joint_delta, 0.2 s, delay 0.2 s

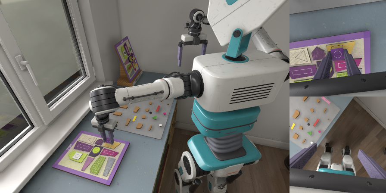R joints 117 6 -85 87 -63 98 -95, 370 40 1151, 0 0 -100, 0 -100 0, 128. L joints 59 112 -100 105 -88 50 -38, 187 590 809, 0 0 -100, -49 -87 0, 35. Torso joints 390. Base. Camera -491 485 1590, 80 -14 -59, -21 -98 -4

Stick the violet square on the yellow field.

R501500501499501501499500 L502476474484493476508495 T499 B500500500
